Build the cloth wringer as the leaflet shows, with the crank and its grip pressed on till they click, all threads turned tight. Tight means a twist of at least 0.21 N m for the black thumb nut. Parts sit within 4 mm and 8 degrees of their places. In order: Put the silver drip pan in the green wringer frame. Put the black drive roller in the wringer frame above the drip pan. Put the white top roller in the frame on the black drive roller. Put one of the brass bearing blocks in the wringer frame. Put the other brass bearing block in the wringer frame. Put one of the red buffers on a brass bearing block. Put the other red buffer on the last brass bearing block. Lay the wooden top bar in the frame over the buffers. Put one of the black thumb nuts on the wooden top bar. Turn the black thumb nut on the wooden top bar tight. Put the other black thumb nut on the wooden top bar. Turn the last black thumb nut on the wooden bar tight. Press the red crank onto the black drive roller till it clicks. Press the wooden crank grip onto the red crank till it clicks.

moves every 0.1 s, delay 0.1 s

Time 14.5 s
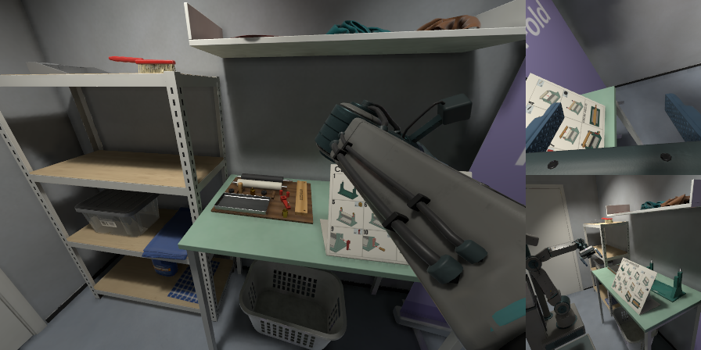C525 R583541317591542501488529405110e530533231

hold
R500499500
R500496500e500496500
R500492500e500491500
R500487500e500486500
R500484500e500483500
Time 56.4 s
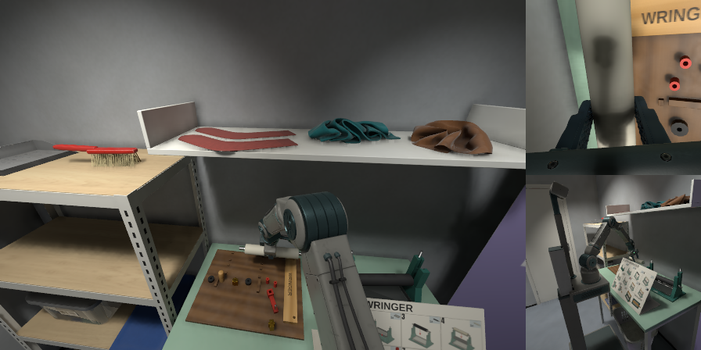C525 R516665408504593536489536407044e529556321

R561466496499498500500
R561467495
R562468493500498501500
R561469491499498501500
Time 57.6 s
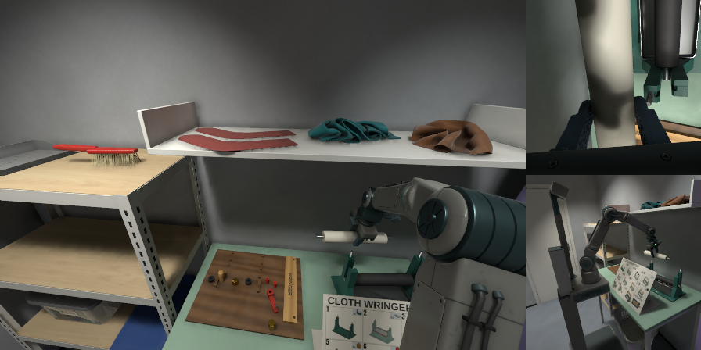C525 R595635390500595532498532405044e570543296

R557498475500499500500
R550503479
R536506486
R523505492500500500500
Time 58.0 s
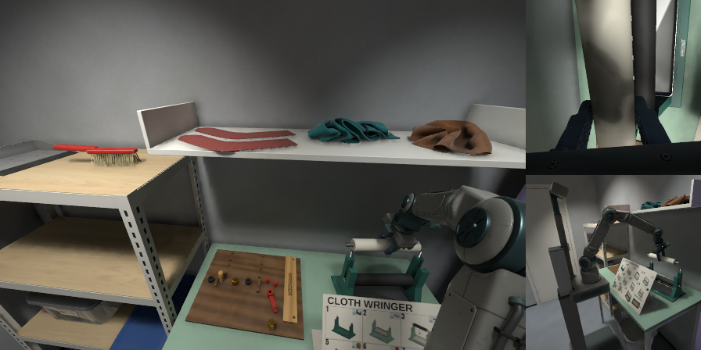C525 R616636381500595532499532405044e579545292

R510503496
hold
hold
R499497499
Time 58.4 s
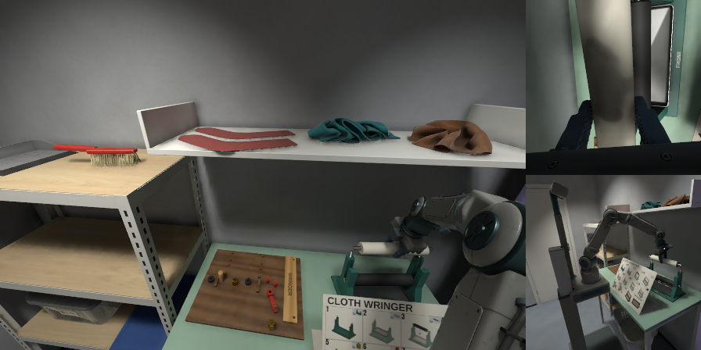C525 R619637381500595531499531405044e581546292

hold
hold
R499504499
R499512498
R499520498500500499500
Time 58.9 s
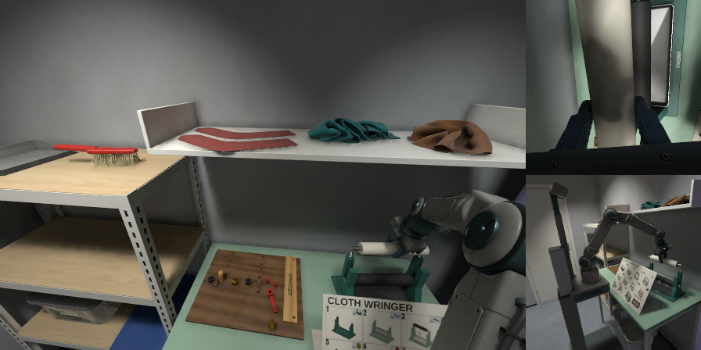C525 R619639380500595532499532405044e582547293

R499524498
R498526499
R499528499
R500529499
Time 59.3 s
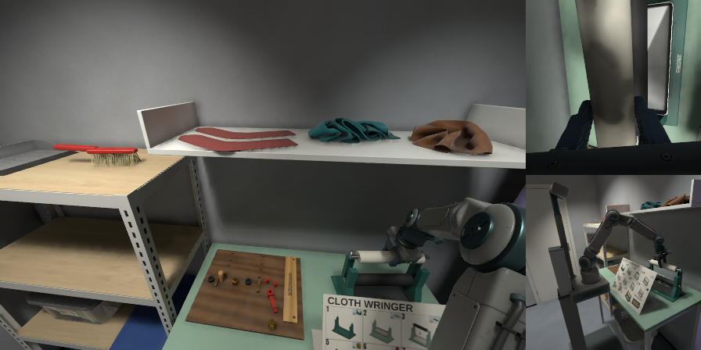C525 R618651380501595531500531405044e585550296

R500529499
R500526500e507511511
R500522499e506509510
R499516499e505507507
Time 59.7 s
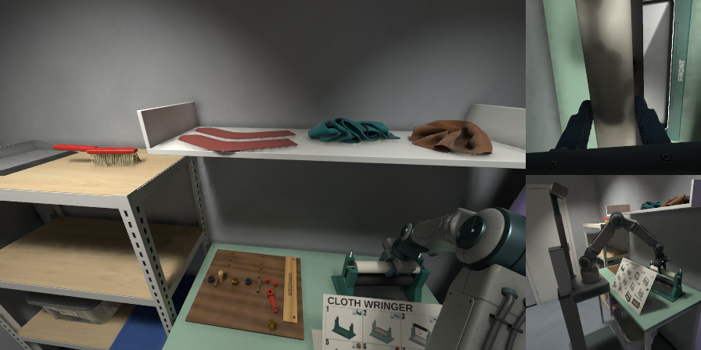C525 R619663380501595531500531405044e588555300

R499513499500500500510e504505504
Re502503502
R500501499
hold
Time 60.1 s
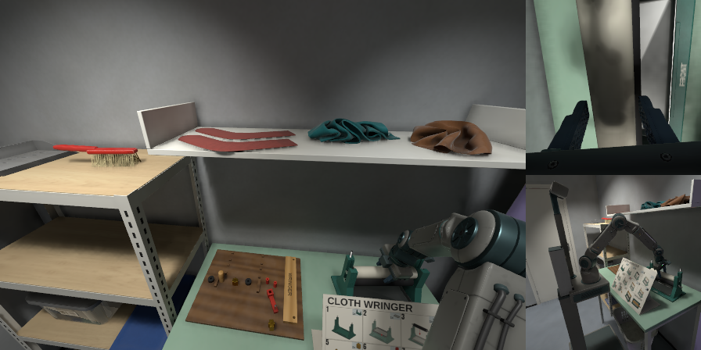C525 R619668380501595532500532405054e590556302

R500501500
hold
hold
hold
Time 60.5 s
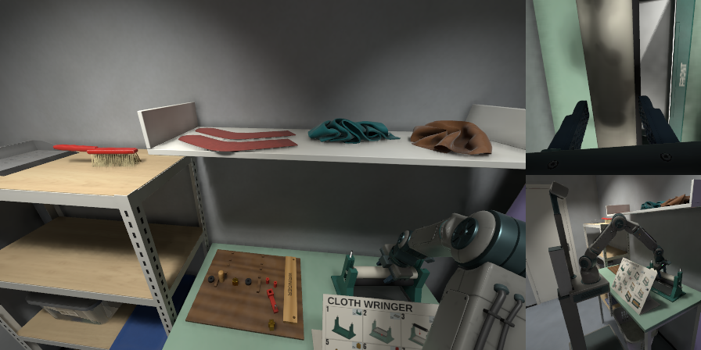C525 R619668380501595531500531405054e590556302

hold
hold
hold
hold
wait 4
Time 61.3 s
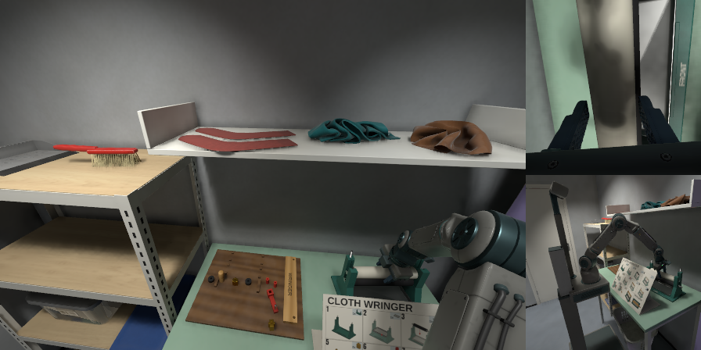C525 R619668380501595531500531405054e590556302

hold
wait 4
R500491497
R500482494
R497479494
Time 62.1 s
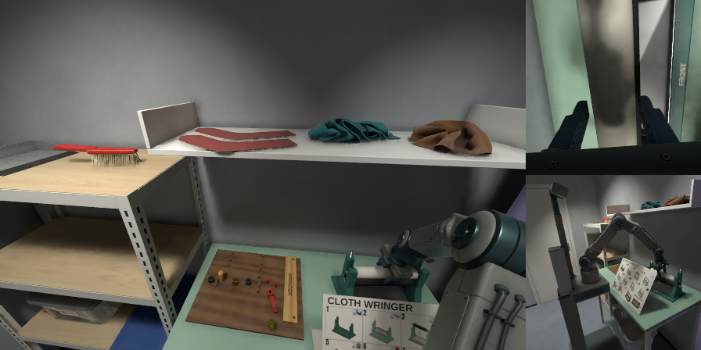C525 R618666379501595531500531405054e588554299

R492480497500501500500
R482478501501503500500
R470474503501506500500
R456468506501510500500
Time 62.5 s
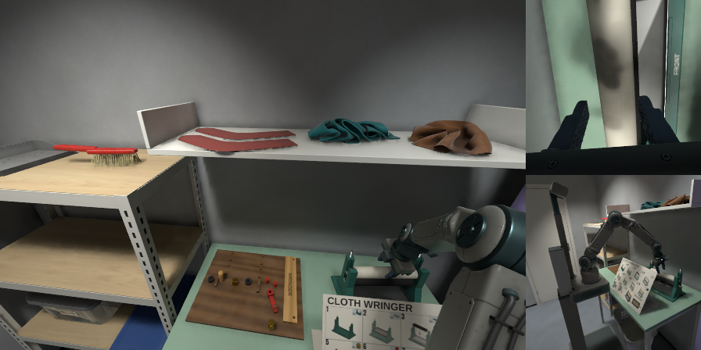C525 R613657379502595532497532405054e580548296

R447467508502514500496
R441470510503517501500
R438475510504519503497
R435485511504519506500
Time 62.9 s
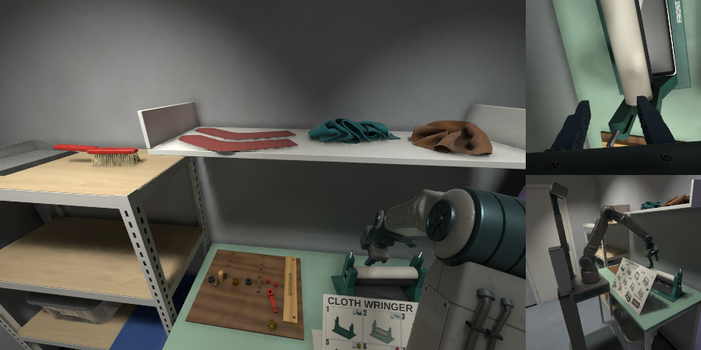C525 R591644382508593535476536410047e561539293

R433496511504520509496
R433506511504521511500
R433513509504522513497
R433518507503522514500
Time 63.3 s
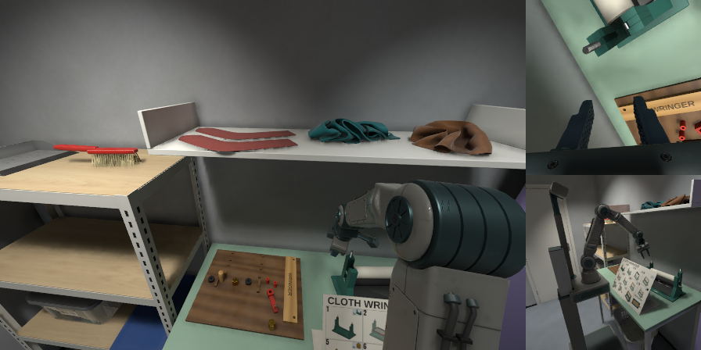C525 R562643387506592539446536424040e548538295

R433521505501522515500
R433522503500522516500
R434522502499521515496
R434523501497521514500
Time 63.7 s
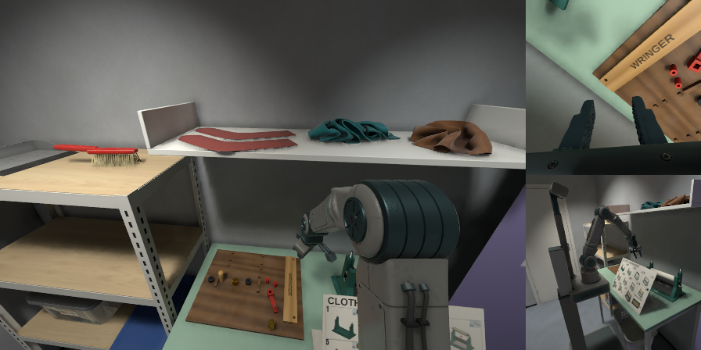C525 R534652389498592540418521447035e536541301

R434523500496521512500
R435523500495521509500
R435524499494520507500
R436524499494519505500
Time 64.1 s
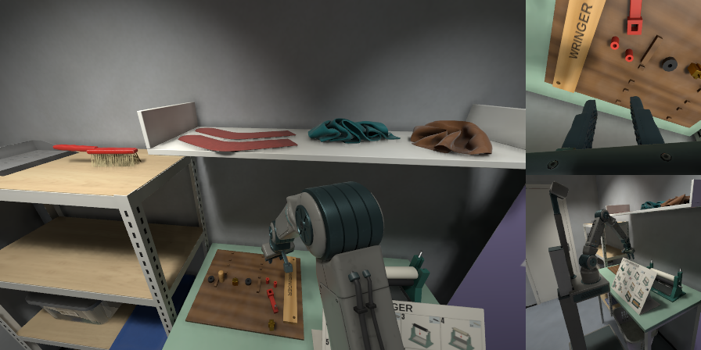C525 R506661389495594535403504474036e518548308

R438524499494517503500e444527506
R441523498495514501500e446529502
R446522498497512499500e454529501
R459518499498508499500e467524501
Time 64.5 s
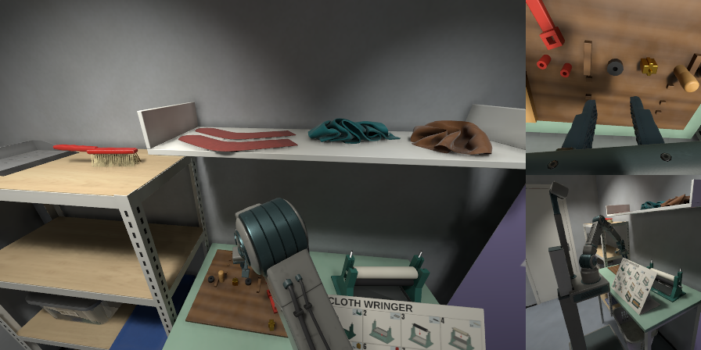C525 R480672389499596527400500497036e496559310

R472514500499505500500
R487513501
R496514502
R501510501
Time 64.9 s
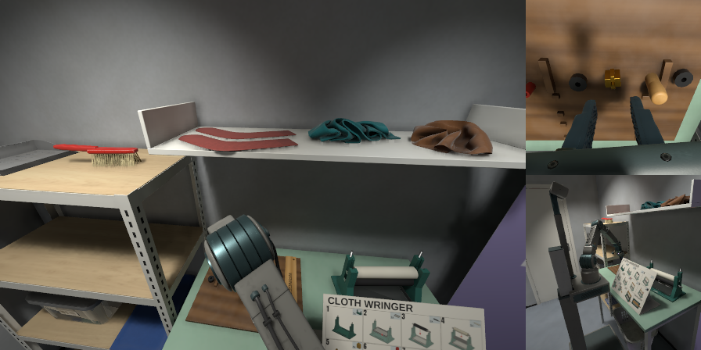C525 R470678389501597526400500504036e490566311

hold
hold
R500499500
R500501501
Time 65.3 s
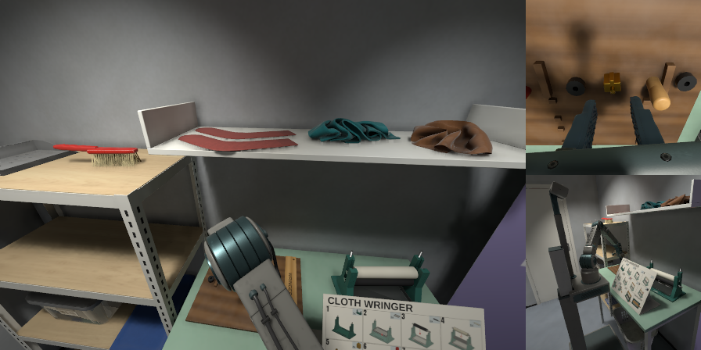C525 R470680389501597526400500504036e490566312

R501509502
R501517503
R501524504
R501526504
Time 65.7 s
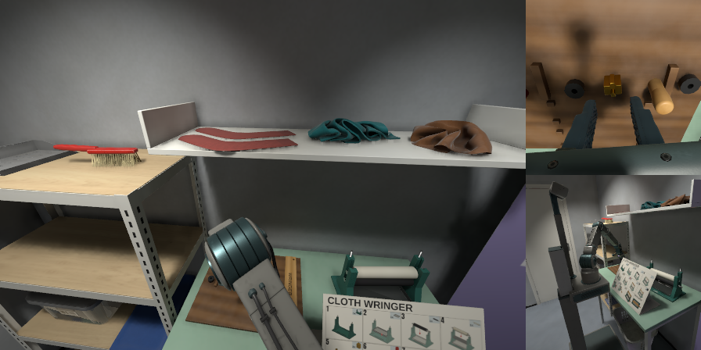C525 R470685390501597526400500504036e489570315

R501523503
R501517502
R500509501
hold
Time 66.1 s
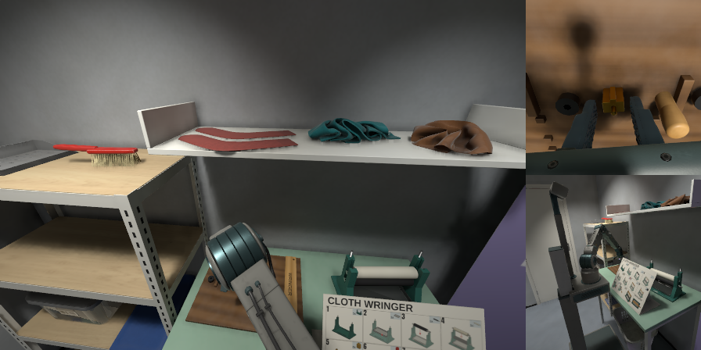C525 R470693392501597526400500504036e488575318

hold
R500499500500501500464
R500500500
hold
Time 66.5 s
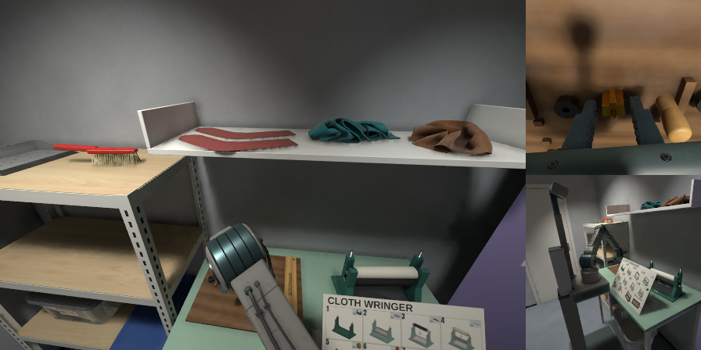C525 R470693392502597526400500505023e487575318

hold
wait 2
R501492500
R501484500
R504481499
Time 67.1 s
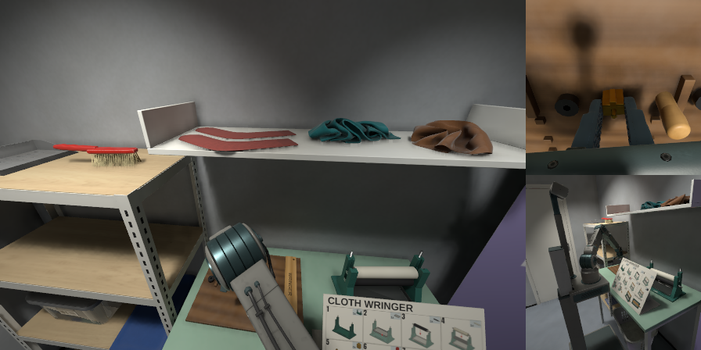C525 R470690392502597526400500505023e488573317

R510484498500499501500
R522484498501499502500
R534480498503499503500
R546476496504499505500
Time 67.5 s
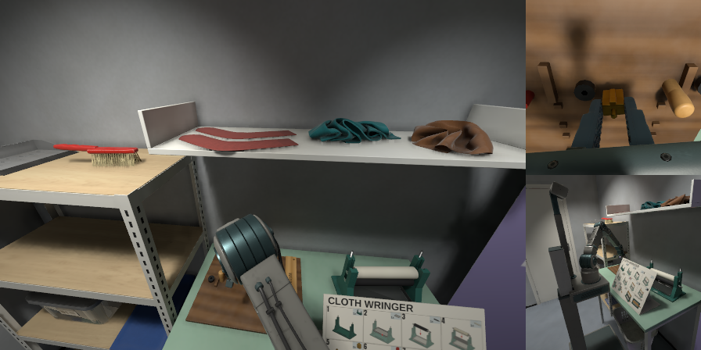C525 R479683391499596528400498503023e496565315

R554474494505498505500
R558473494505498505500
R558473494505499503500
R559473495505499501500
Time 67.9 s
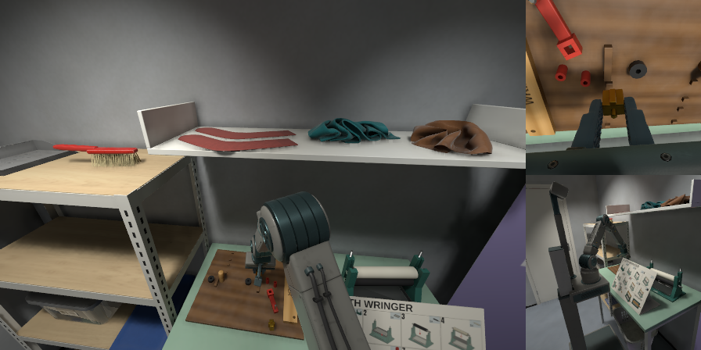C525 R503672388492593536400491501023e518551312

R559473494504500499500
R560474494502501497500
R560475493500501495500
R561476493499501494500
